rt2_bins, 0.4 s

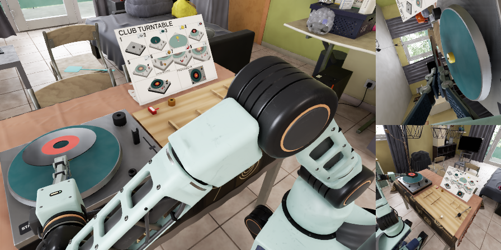R 488 401 168, 92 -34 -18, -16 7 -98, 1. Base. Camera 39 476 583, 52 -58 -63, -73 -69 2

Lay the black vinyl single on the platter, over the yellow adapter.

0 128 128 112 127 125 128 255 128 128 128
